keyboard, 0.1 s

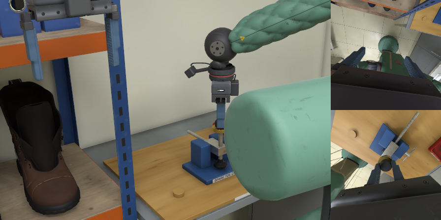R 134 431 1011, 0 100 0, 15 0 99, 31. L -140 152 600, 0 100 0, 86 0 52, 110. Base. Camera 1515, -1 36 93, 100 4 0

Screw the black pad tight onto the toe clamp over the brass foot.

R> z15
